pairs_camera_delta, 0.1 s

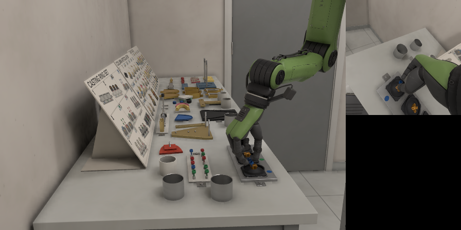R 203 113 817, 29 89 36, -90 38 -22, 7, tips 15 31 124, 15 63 125, 6 43 71, -10 40 65. Base. Camera 406, -4 -96 -28

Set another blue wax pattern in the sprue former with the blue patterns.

position x=-25 y=-19 z=-7 rotation rx=-1.4 ry=+2.0 rz=+3.6 grip=+1 thumb thumb_x=-1 thumb_y=+1 thumb_z=+0 index index_x=+0 index_y=+0 index_z=+0 middle middle_x=+0 middle_y=+0 middle_z=+2 ring ring_x=+0 ring_y=+0 ring_z=+1 | base forward=+0 left=+0 turn_left=+0.0
